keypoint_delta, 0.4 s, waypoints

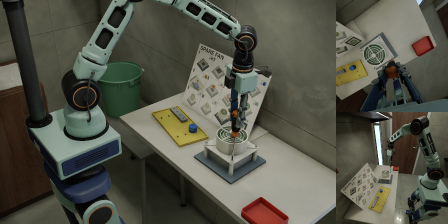R 228 696 1056, 0 100 0, 35 0 -94, 32. Base. Camera 955, 0 54 84, 100 0 0

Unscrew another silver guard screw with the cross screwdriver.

R502500500517499472478499529 B500500500
